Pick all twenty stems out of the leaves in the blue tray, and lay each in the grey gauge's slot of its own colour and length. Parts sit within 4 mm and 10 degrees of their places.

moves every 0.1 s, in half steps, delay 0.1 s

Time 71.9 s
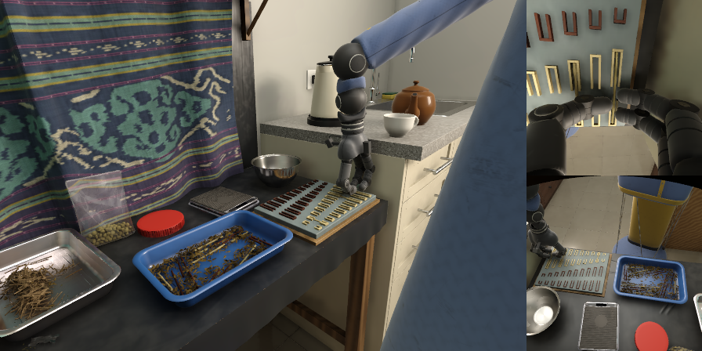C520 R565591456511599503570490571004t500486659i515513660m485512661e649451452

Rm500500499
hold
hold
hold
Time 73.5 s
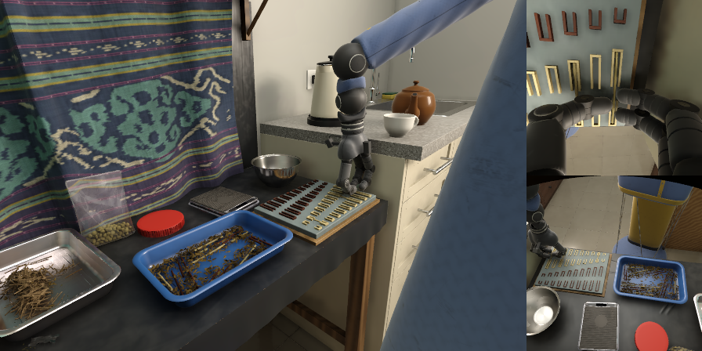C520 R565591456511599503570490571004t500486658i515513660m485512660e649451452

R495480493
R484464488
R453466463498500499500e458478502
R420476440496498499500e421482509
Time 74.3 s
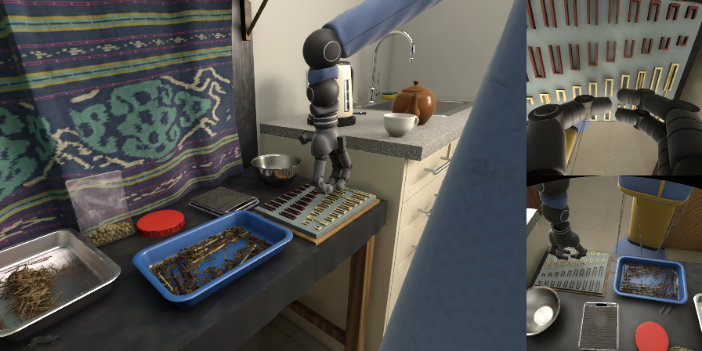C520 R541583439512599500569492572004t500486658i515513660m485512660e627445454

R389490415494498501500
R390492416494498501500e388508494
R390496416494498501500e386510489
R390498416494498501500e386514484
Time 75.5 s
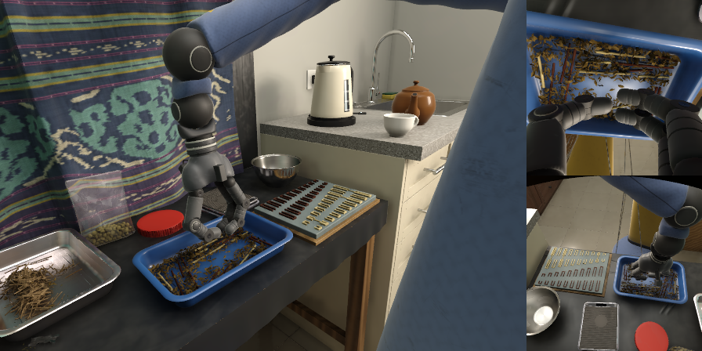C520 R474585388513599490566499575004t500486658i515513660m485512660e553453440

R478500480
hold
hold
hold
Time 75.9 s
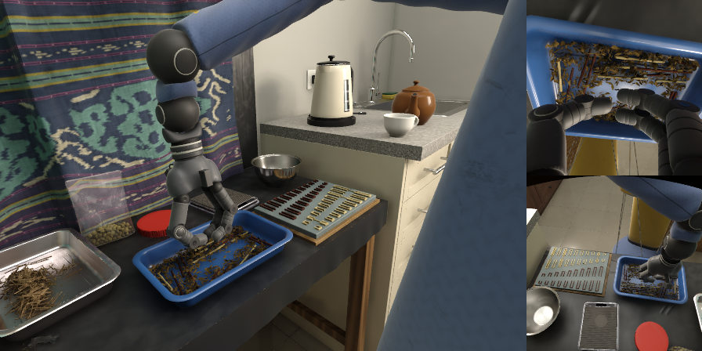C520 R469586384513599489566499575004t500486658i515513660m485512660e547454437

hold
hold
hold
hold
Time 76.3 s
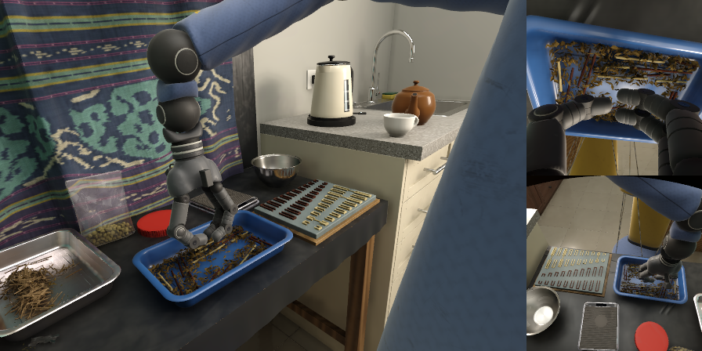C520 R469586384513599489566500575004t500486658i515513660m485512660e547454437

hold
hold
hold
hold
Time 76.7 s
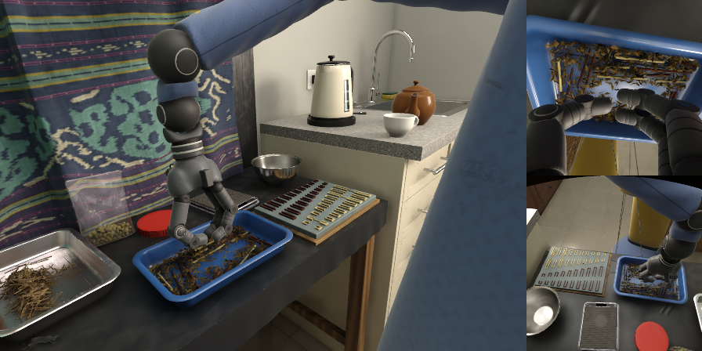C520 R470586384513599489566500575004t500486658i515513660m485512660e547454437

hold
hold
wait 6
R498508503500498500500
R495520506497498500500
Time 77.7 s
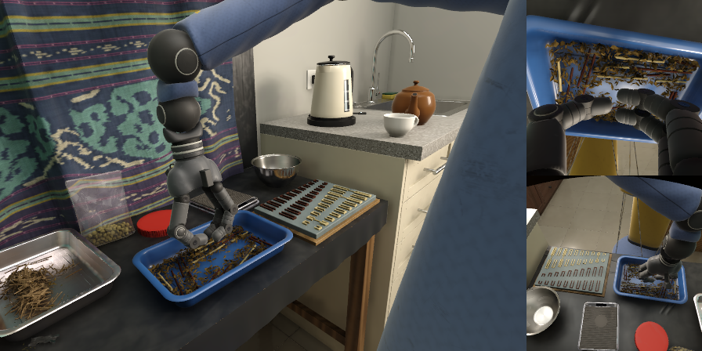C520 R469586385513599489566500575004t500486658i515513660m485512660e547454437

R495536506
R496542505
R499534502
R500522497
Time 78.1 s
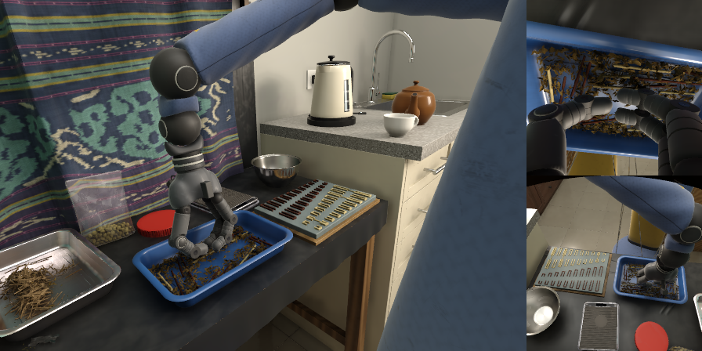C520 R469592386513598488565501576004t500486658i515513660m485512660e546459438

R500512497
R500506497
Ri500500501
R501502496
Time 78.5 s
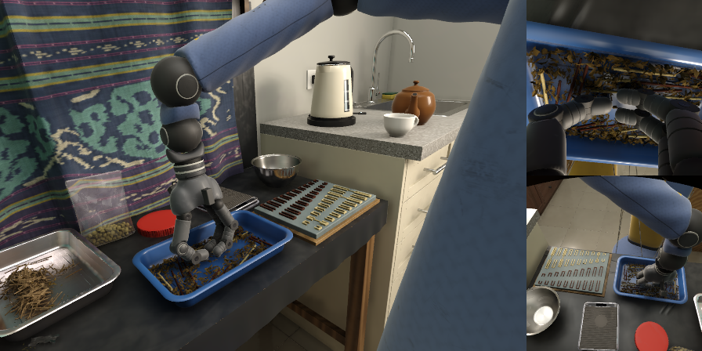C520 R469596386513599488566501576004t500486658i515512659m485512660e546462438

R505500494
R509500489i500501502
R515500484
R518500481
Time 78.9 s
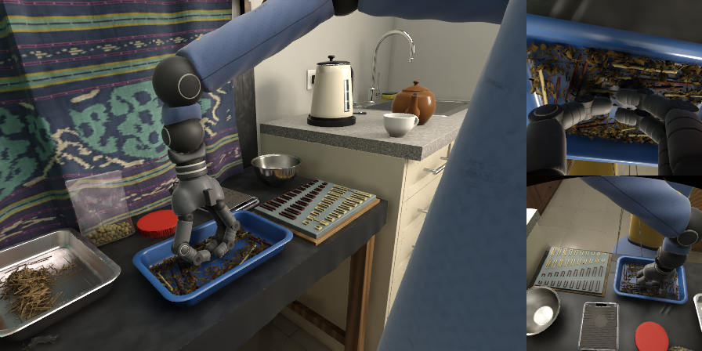C520 R470596385512599488566501576004t500486658i515511659m485512660e546462438

R516500482i500502503
R513500487
R500500497i500503503
R491502505
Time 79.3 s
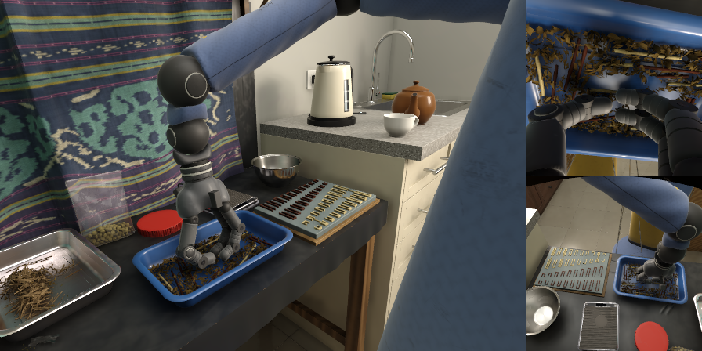C520 R473596383512599489565501576003t500486658i515511659m485512660e547462439

R489502507
R492498504i500504503
R497486500
R498472499500504500500
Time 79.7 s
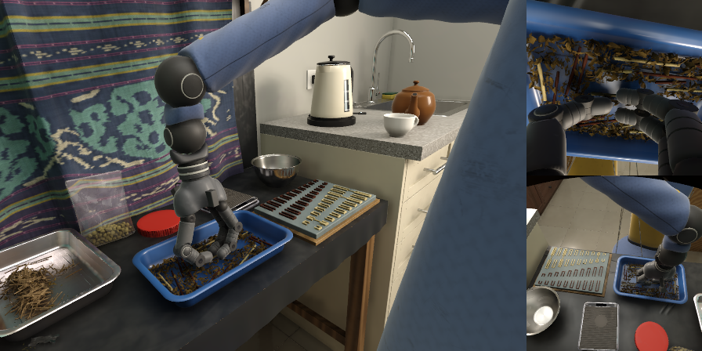C520 R471596384512599488566501576004t500486658i515513661m485512660e547462439

R498466496502526501500i500500499
R497468495505552504500i500498498
R497478495508572503500e533516523
R497486495508584503500e528522519
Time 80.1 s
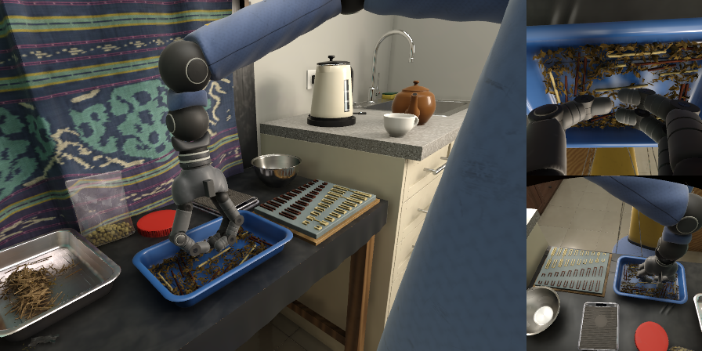C520 R470590384507599488583501556005t500486658i515514661m485512660e551461441

R493492492509588502500
R493492492510590500500
R492490491510590500500
R493490492511588499500e490508497
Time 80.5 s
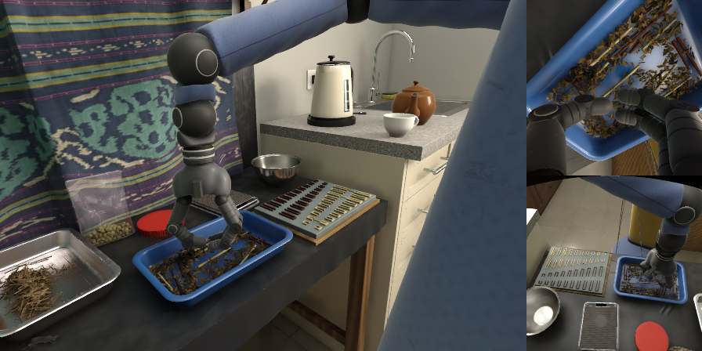C520 R469588383500600491600500504004t500486658i515513660m485512660e555465444

R495492491510580497500e476470481
R493492492508570496500e473468479
R495494493505554497500e483486486
R497496498502534497500
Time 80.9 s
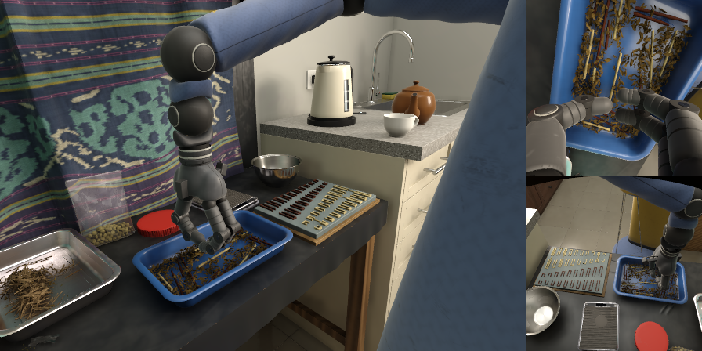C520 R468586382499600499582500443004t500486658i515513660m485512660e551462441

R498496499501516498500
hold
hold
hold
hold
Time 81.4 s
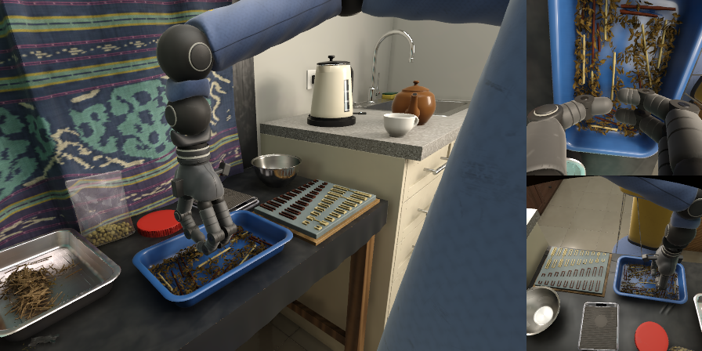C520 R468586382499600499576500435004t500486658i515513660m485512660e550462441

hold
hold
hold
hold
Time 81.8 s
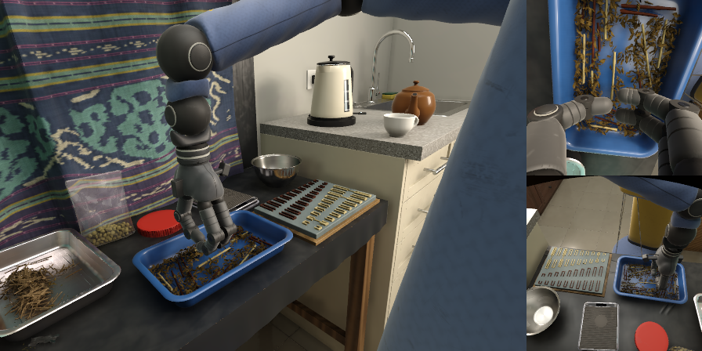C520 R468586382500600499576500435004t500486658i515513660m485512660e550462441

hold
hold
hold
hold
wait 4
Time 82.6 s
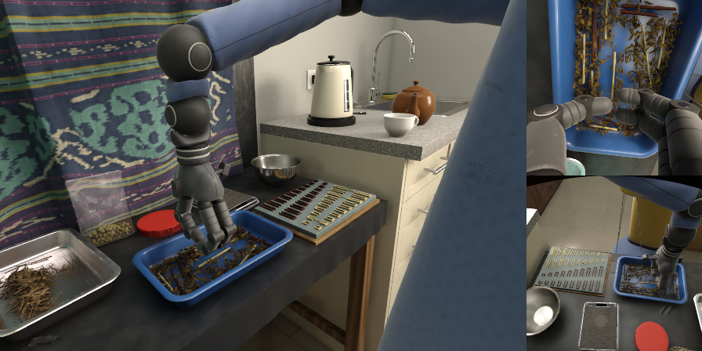C520 R468586382499600499576500435004t500486658i515513660m485512660e550462441

hold
R505504504
R511508511
R519518525502502501500
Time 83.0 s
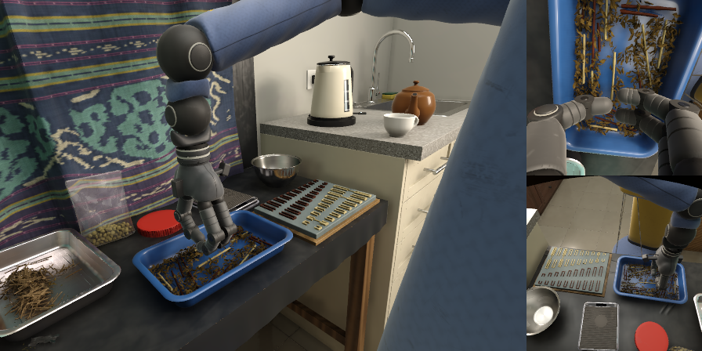C520 R468587382500600499576500435004t500486658i515513660m485512660e550462441

R524526531
R520536526503502500500
R513538513
R503530502
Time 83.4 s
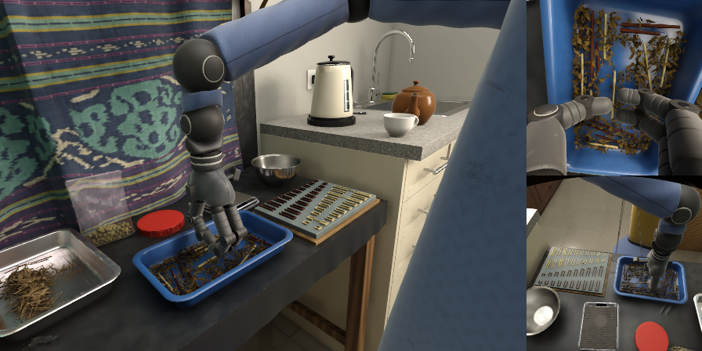C520 R472591387499600500575501434004t500486658i515513660m485512660e555465444

R500518500
R500510497
R500504497
hold
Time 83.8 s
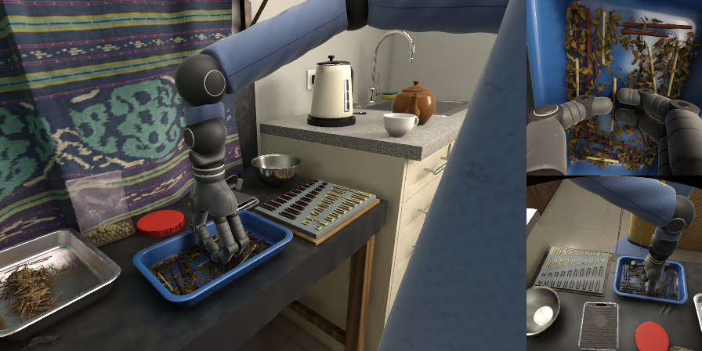C520 R473597388499600501575501434004t500486658i515513660m485512660e555469444

R498500499t500504500i500496500m500496500
Ri500495500
Rt500504500i500495500m500496500
Rt500504500i500495500m500496500
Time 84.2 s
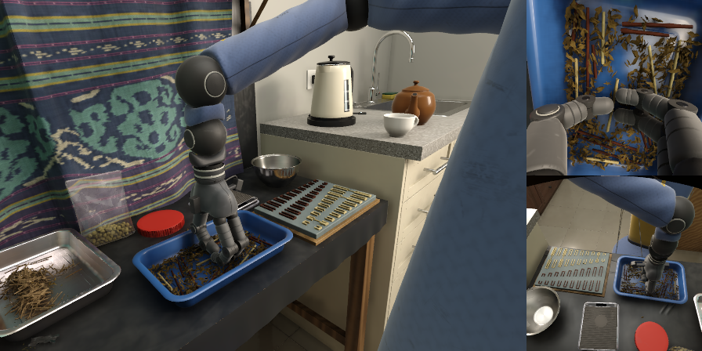C520 R473597389499600501575501434000t500488658i515510660m485510659e554469444

Rt500499500i500500501m500501500
Rt500501499i500498499m500499499
Rt500504497i500497498m500497498
Ri500496498m500496499
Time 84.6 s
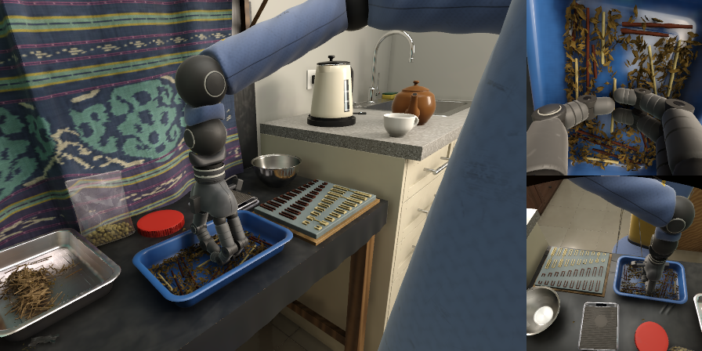C520 R473597388499600501575501434000t500489658i515508660m485509660e554469444

hold
hold
hold
hold
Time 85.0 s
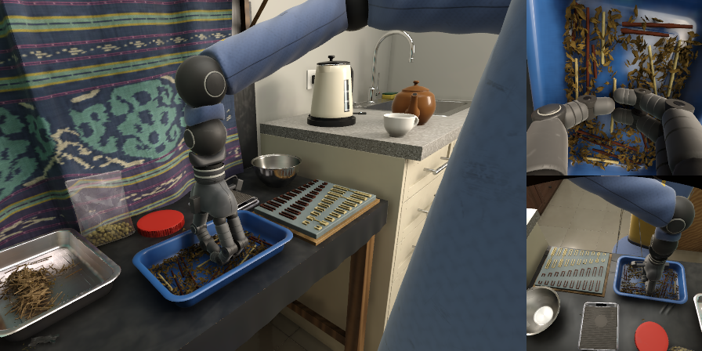C520 R473597388499600501575501434000t500489658i515508660m485508660e554469444

R500482497t500504498
R503462500500498500500t500503499i500497499m500498499
R517440511500490500500t500502499i500498499m500499499
R536434526501478498500e550442511
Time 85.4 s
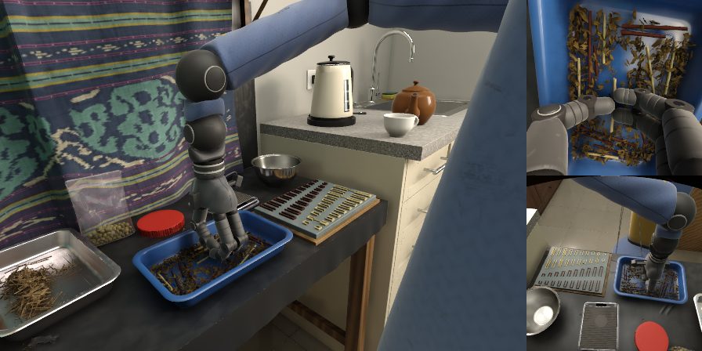C520 R473594389499600501575501434000t500489659i515508660m485508660e555467445

R567446548501460498500e580442522
R592468564501446498500
R604482574501440498500
R603486576502438497500
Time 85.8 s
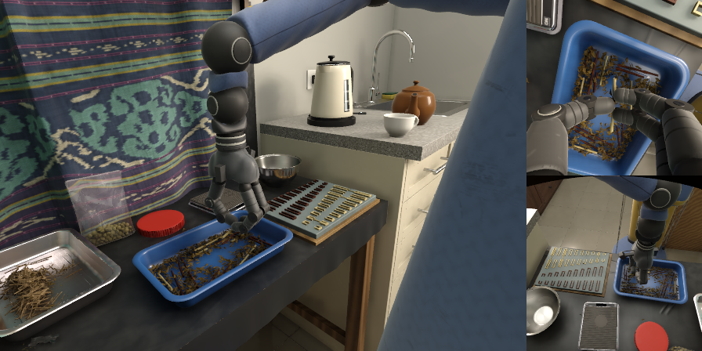C520 R486583398499600501590501457000t500489659i515508660m485508660e571456449

R602488575504438498500e618472521
R604490574504438498500e622476517
R606496573504438498500e630486516
R604502574504438498500e631496511
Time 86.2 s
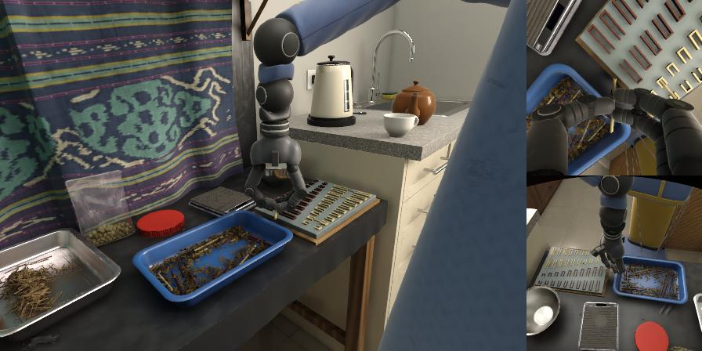C520 R508581415499600503600501500000t500489659i515508660m485508660e597450454

R604506574503438500500e633502505
R604508574503438500500e635504499
R598512569503440500500
R586510562503446500500
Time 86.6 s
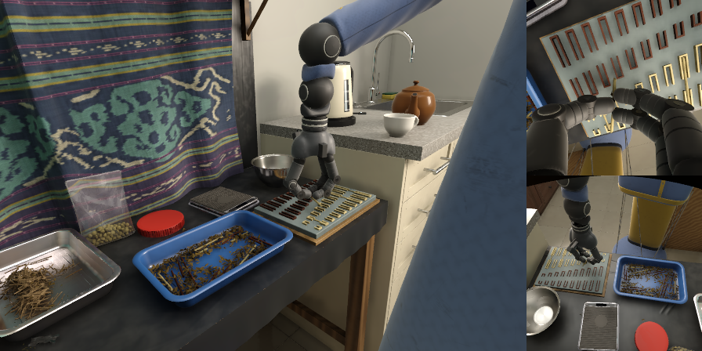C520 R531583431496600504590501544000t500489659i515508660m485508660e626449455

R565506546503460500500
R542504531503474500500
R520502513
R505498504501496498500
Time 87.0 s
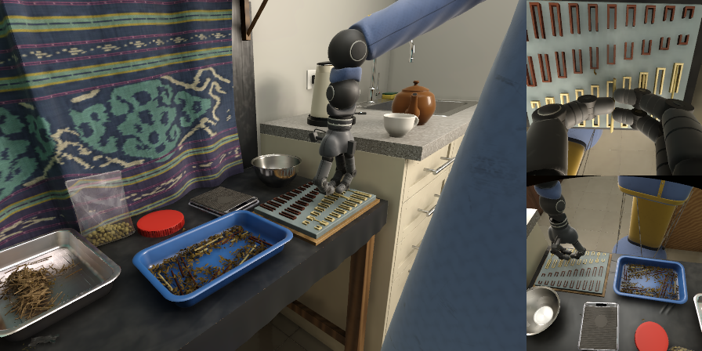C520 R545585442494600504572501569000t500489659i515508660m485508660e645452454

hold
hold
hold
hold
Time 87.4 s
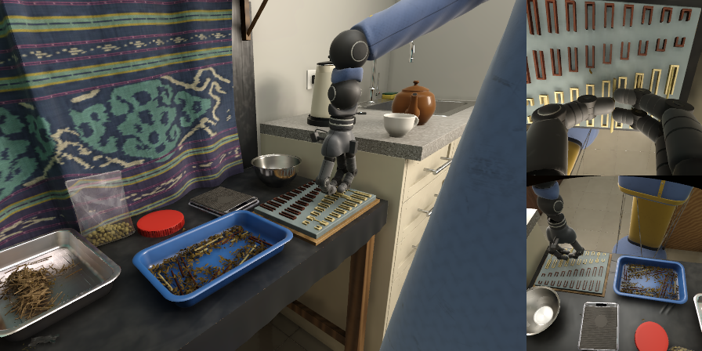C520 R546585442495600504571501571000t500489659i515508660m485508660e646452453

hold
R500498497
hold
hold
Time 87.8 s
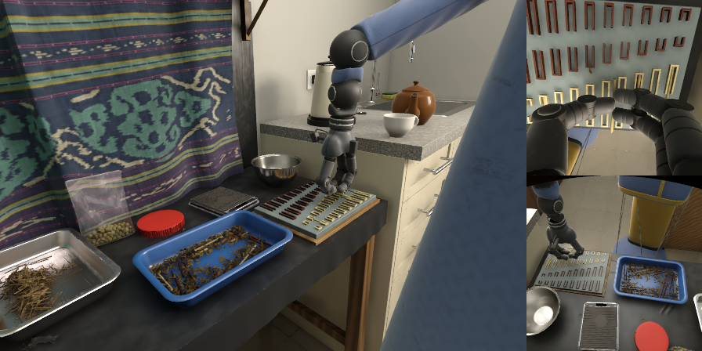C520 R546585442495600505571500571000t500489659i515508660m485508660e646452453

hold
hold
hold
hold
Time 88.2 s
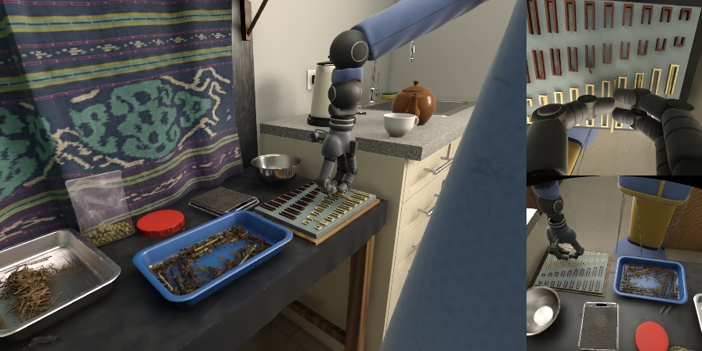C520 R546585442495600505571500571000t500489659i515508660m485508660e646452453

hold
hold
hold
hold
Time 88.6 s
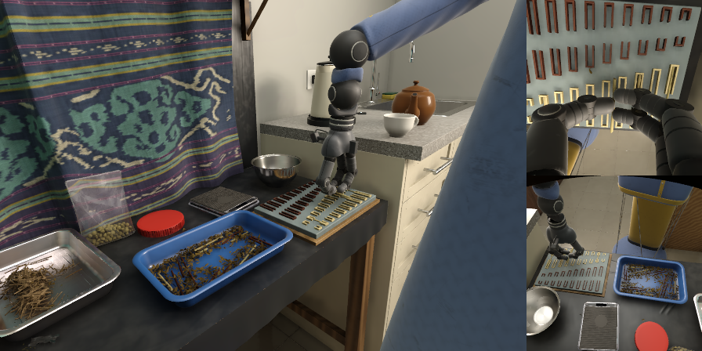C520 R546585442495600505571500571000t500489659i515508660m485508660e646452453

hold
hold
hold
hold
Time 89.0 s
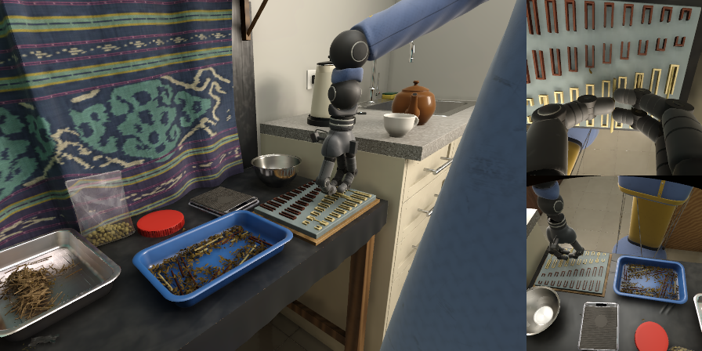C520 R546585442495600505571500571000t500489659i515508660m485508660e646452453

hold
hold
hold
hold
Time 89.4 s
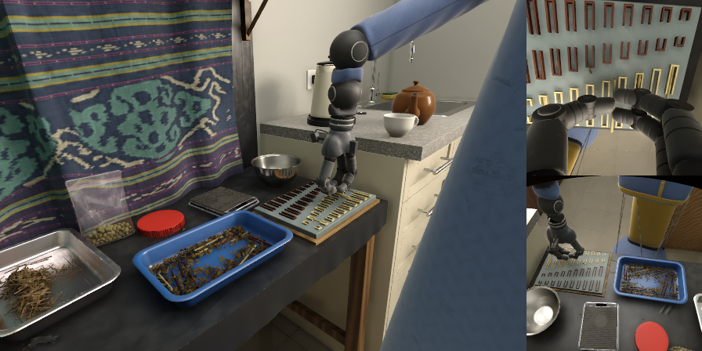C520 R546585442495600505571500571000t500489659i515508660m485508660e646452453

hold
hold
hold
hold
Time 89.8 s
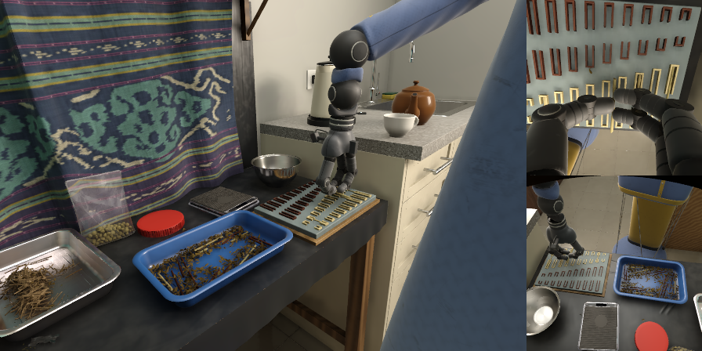C520 R546585442495600505571500571000t500489659i515508660m485508660e646452453

R505502504
R509508507
R512516507e518530504
R512522504e522548507
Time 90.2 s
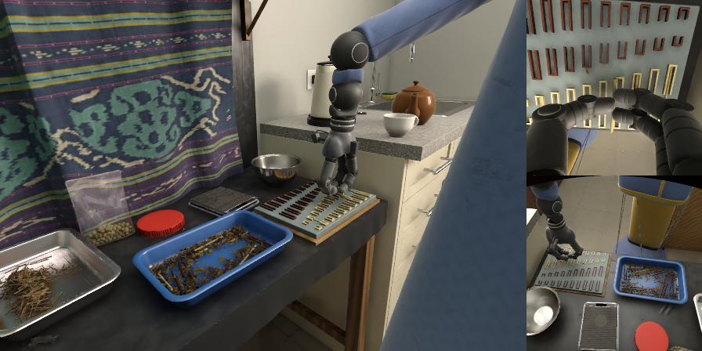C520 R547586443495600505571500571000t500489659i515508660m485508660e647453453

R508518499e518542506
R504510495
R502500494
R502498494
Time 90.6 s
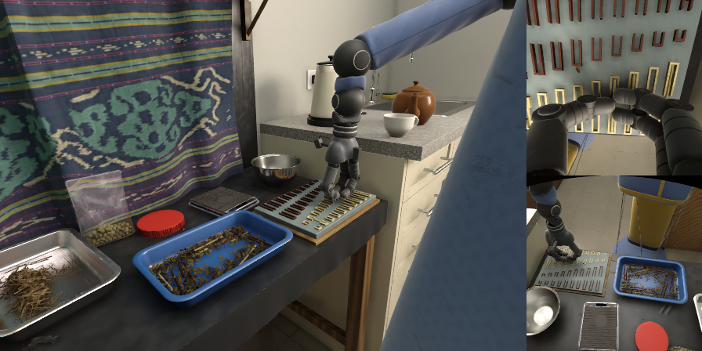C520 R549590444495600504571501571000t500489659i515508660m485508660e650460454

hold
hold
hold
hold
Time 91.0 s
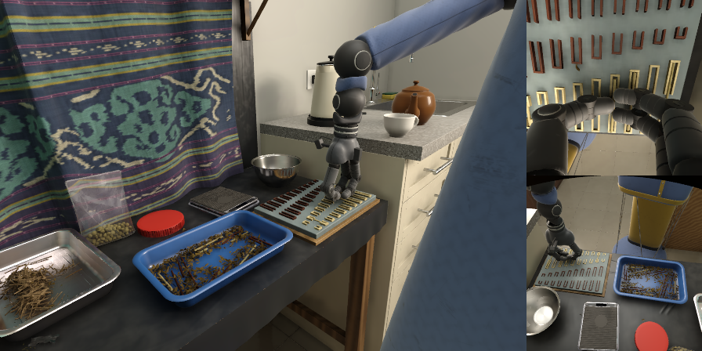C520 R549590444495600505571500571000t500489659i515508660m485508660e650460454

hold
hold
hold
hold
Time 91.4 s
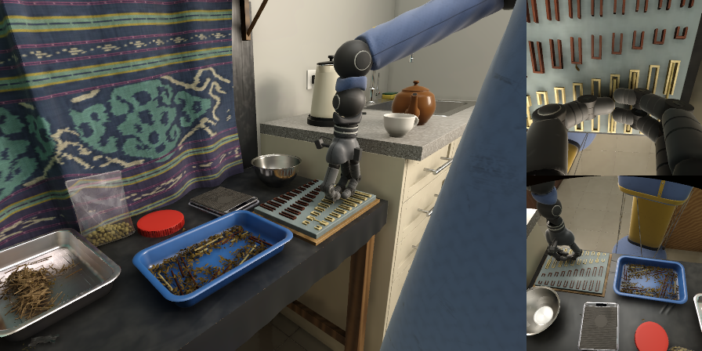C520 R549590444495600505571500571000t500489659i515508660m485508660e650460454

hold
hold
hold
hold
